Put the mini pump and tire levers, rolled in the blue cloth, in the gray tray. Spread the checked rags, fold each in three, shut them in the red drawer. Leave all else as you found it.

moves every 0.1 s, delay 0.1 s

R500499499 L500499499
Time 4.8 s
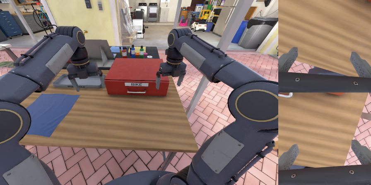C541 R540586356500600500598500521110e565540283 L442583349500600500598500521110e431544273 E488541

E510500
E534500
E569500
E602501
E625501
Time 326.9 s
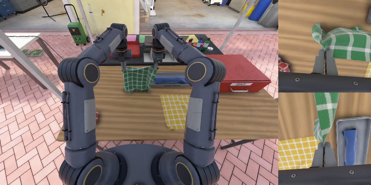C552 R529613385500600500501500600002e555557311 L477613385500600500600500499002e455555310 E500552

R500514474 L500514474500501500500
R500515476 L500514475
R500515477 L500516477
R500517477 L500517478
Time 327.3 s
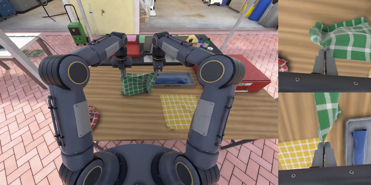C552 R529619375500600500501500600002e560550304 L477619375500600500600500498002e451548303 E500552

R500517477 L500517478
R500518477 L500517477
R500519477 L499519476
R500519477 L499519477
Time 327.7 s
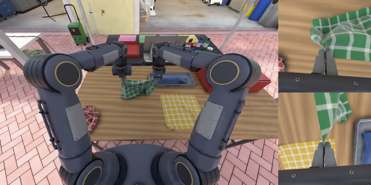C552 R529626367500600500501500600002e563547299 L477626367500600500600500498002e449544297 E500552

R500519477 L500520477
R500519477 L500519477
R500520476 L500520476
R500519476 L500519476
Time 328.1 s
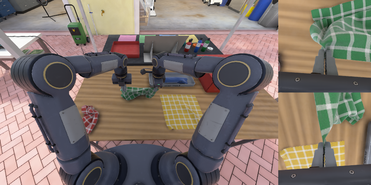C552 R529635357500600500501500600002e565544295 L477635357500600500600500498002e447542294 E500552

R500519476 L500519476
R500519476 L500519476
R500519476 L500518476
R500519476 L500519476
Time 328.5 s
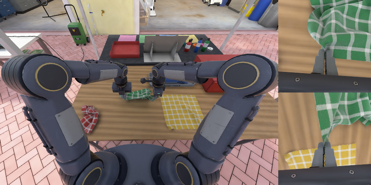C552 R529642348500600500501500600002e566543292 L477643349500600500600500498002e446540291 E500552

R500518476 L500519476
R500518476 L500519476
R499518475 L499518475
R499518475 L499518475
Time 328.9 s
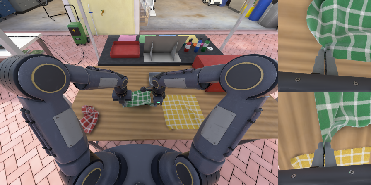C552 R529651338500600500501500600002e566542291 L477652338500600500600500498002e446540289 E500552

R500518475 L500518475
R500519475500501500500 L500518475
R500518476 L500517476
R500516477 L500517477
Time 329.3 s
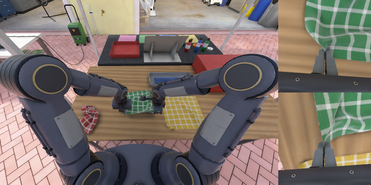C552 R528659328500600500502500600002e565542290 L476659328500600500600500498002e447539289 E500552

R500516477 L500516477
R500515478 L500515478
R500514480 L500514480
R500514480 L500514481
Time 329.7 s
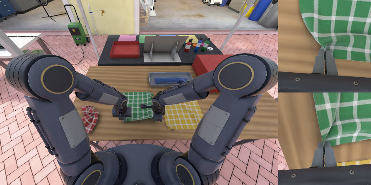C552 R528666319500600500502500600002e562542291 L476666319500600500600500498002e451539289 E500552

R500513481 L500513481
R500510485 L500510484
R500506489 L500506489
R500503494 L499503494
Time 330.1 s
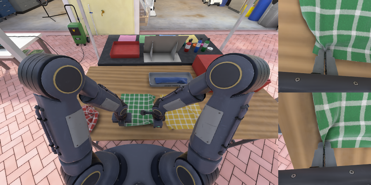C552 R528671313500600500502500600002e558542293 L476671313500600500600500498002e455540290 E500552

L500501498
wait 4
R500500499
L501500500
R501500499
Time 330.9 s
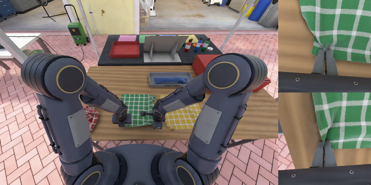C552 R528671312500600500502500600002e557542293 L476672312500600500600500498002e456540291 E500552

hold
hold
hold
R502500499 L500500498
R505501499 L500502498
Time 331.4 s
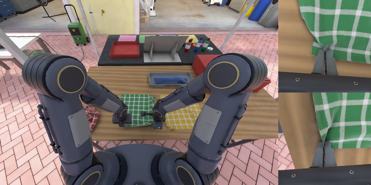C552 R529672312500600500502500600002e557542293 L477672312500600500600500498002e456541291 E500552

R508501499 L499504498
R509501498500499500510 L498504498500499500510
R507501497500499500505 L497503497500499500507
R504502497499500500510 L495501497500499501521
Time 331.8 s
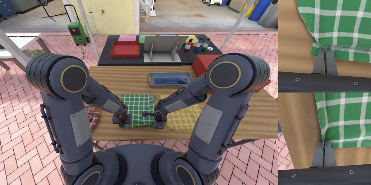C552 R531672312500600500501500600002e558542293 L477673312501600500600499499002e457541292 E500552

R503502497 L491501497
R503502497500500500518 L488500497499500501533
R500501497 L489500498
R499500496500500500504 L490500498500500500519
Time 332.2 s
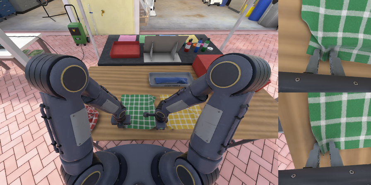C552 R532673311500600500501500600020e559543294 L474673311500600500600500500027e456541292 E500552

R500500495 L491499499
R500499492 L493498499
R500499488 L495496500
R500499484 L497493499
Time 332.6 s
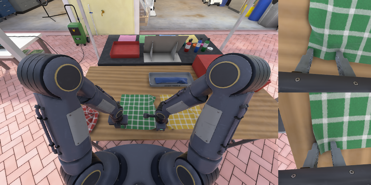C552 R532673309500600500501500600024e558542293 L471673311500600500600500500046e453541292 E500552

R500499484 L497491499
R500497486 L497489499
R501494491 L496487500
R503490496500500500503 L495484500
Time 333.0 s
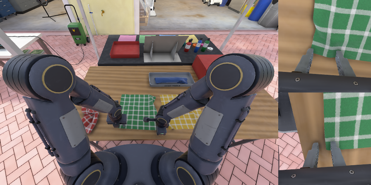C552 R532673303500600500501500600024e557541290 L469670311500600500600500500046e450539288 E500552

R506483499 L494480500
R510474501500500500505 L492476500
R513465503 L490472501
R514462503500500500504 L490471501
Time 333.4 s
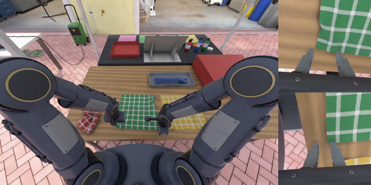C552 R535666302500600500501500600026e565538282 L467662311500600500600500500046e442536280 E500552

R513466503 L491475501
R510475502 L493482500
R505487501 L496491500
L499496500
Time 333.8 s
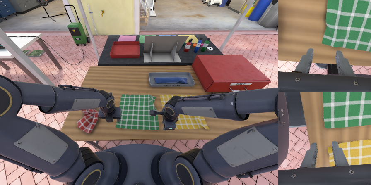C552 R539654304499600500501500600030e575535266 L463653312500600500600500500046e434534270 E500552

hold
hold
B500501500
B500508500
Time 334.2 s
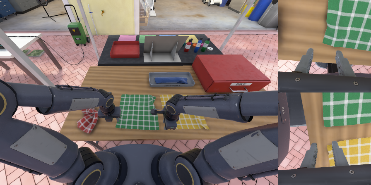C552 R540651304499600500501500600030e576535265 L463651312500600500600500500046e434534269 E500552

B500521500
B499536499
B499548499
B499556499
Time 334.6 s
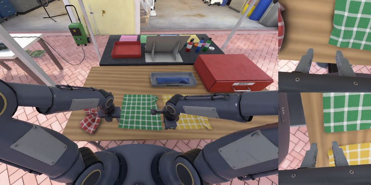C552 R539652304499600500501500600030e574535265 L462651312500600500600500500046e432534269 E500552

B499562499
B498563498
B498558498
B499549499
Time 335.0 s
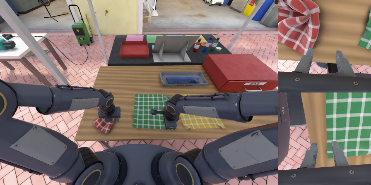C552 R540651304500600500501500600030e576535265 L463652312500600500600500500046e434534269 E500552

B500539499
R501500500 B500524500
hold
hold
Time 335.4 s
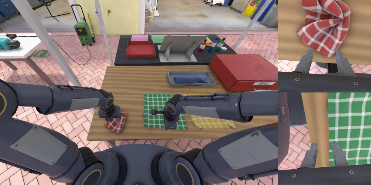C552 R541651304500600500501500600030e577535265 L463652312500600500600500500046e435534269 E500552

hold
hold
hold
hold
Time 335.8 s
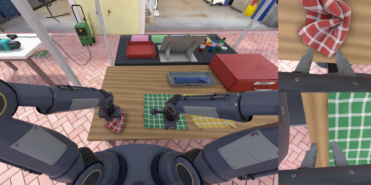C552 R540652304499600500501500600030e575535265 L463651312500600500600500500046e433534269 E500552

hold
L497499507
L494499517
L491499527
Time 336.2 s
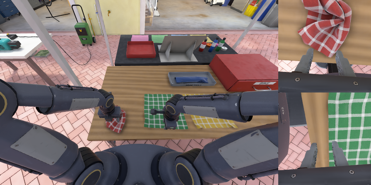C552 R540651304500600500501500600030e575535265 L462651313500600500600500500046e434534270 E500552

L489498533
L487498536
L487498537
L487498537
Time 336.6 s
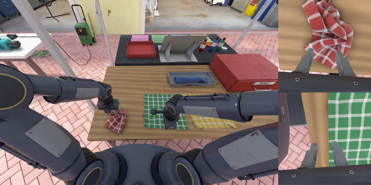C552 R540651304500600500501500600030e576535265 L458651326500600499600500500046e435536277 E500552

L488498535
L490498528
L493498520
L497499509
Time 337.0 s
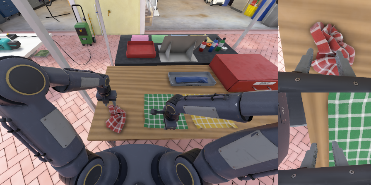C552 R540651304500600500501500600030e576535265 L453650340500600499600500500046e437539285 E500552

hold
L500499499
hold
hold
L499501500500503500500
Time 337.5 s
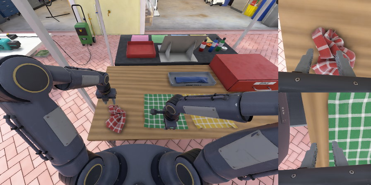C552 R540651304500600500501500600030e576535265 L453650343500600500600500500046e437539287 E500552

L499502500500507500500
L498503500501512500500
L497503500501515500500
L496503501500516500500
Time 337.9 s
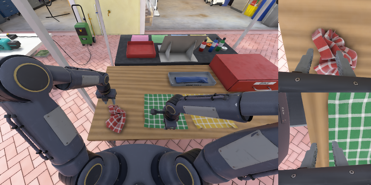C552 R540651304500600500501500600030e576535265 L452651343500600500600500490046e436540287 E500552

L496504502500516500500
L496504501500516500500
L496504501500516500500
L497503501500516500500
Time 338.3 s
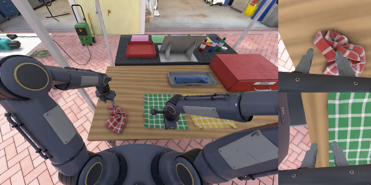C552 R540651304500600500501500600030e576535265 L451653344500600500595500468046e434541289 E500552

L497504501501516500500
L497504500501516500500
L496504500500517500500
L496503501500516500500
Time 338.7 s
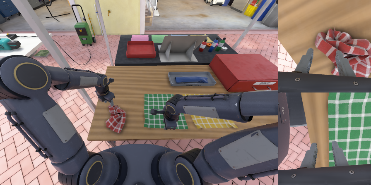C552 R540651304500600500501500600030e576535265 L449655345500600501585500447046e432542290 E500552

L497503501500516500500
L497504501500516500500
L497504501500516500497
L496504501500516500497
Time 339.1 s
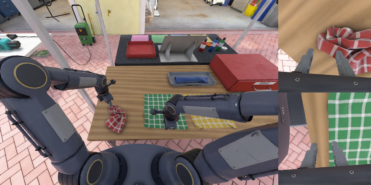C552 R540651304500600500501500600030e576535265 L448656345500600500570500428046e430543292 E500552

L496503501501515500497
L497502501501512500497
L498502500500509500500
L499501500500505500500
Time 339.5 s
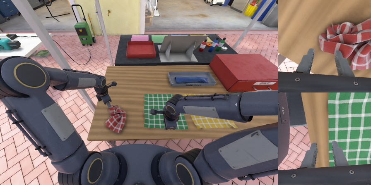C552 R540651304500600500501500600030e576535265 L446658346500600501553500415043e429545293 E500552

hold
hold
hold
L500500499
L500503499
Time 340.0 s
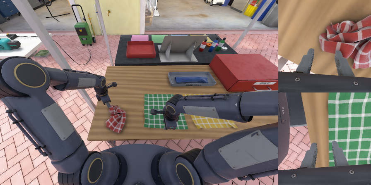C552 R540651304500600500501500600030e576535265 L446658346500600500550500413043e428545293 E500552

L500505499
L500506499
L500505500
L499505500
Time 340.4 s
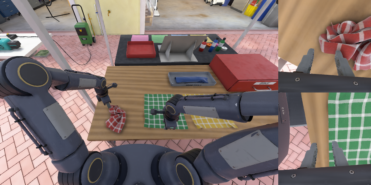C552 R540651304500600500501500600030e576535265 L446661346500600500550500413043e428546294 E500552

L499505500
L499506499
L500506499
L500505499
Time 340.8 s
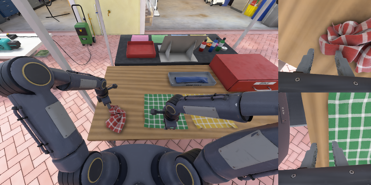C552 R540651304500600500501500600030e576535265 L446663347500600500550500413043e428547296 E500552

L500505500
L499505500
L499505500
L499505499500500501497
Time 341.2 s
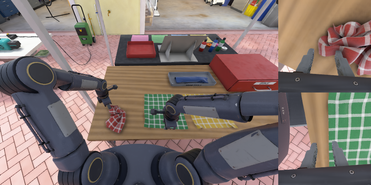C552 R540651304500600500501500600030e576535265 L446666347500600500550500413043e429548298 E500552

L500506499
L500506499
L500505500
L499505500
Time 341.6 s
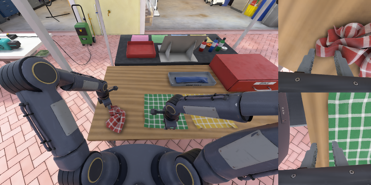C552 R540651304500600500501500600030e576535265 L445668347500600500550500413040e429549299 E500552

L499505500
L500506499
L500506499
L500505499
